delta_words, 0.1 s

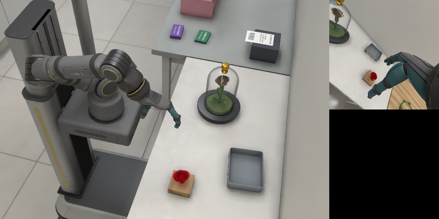R -9 797 664, 0 100 0, 97 0 -25, 81, tips 13 -10 103, 18 89 104, 3 90 105. Base. Camera 1890, 0 75 66, 100 -1 0

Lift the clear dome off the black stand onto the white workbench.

R right 5 away 5 tipaway 0 close 2t500506501i500494501m500494500 B500500500
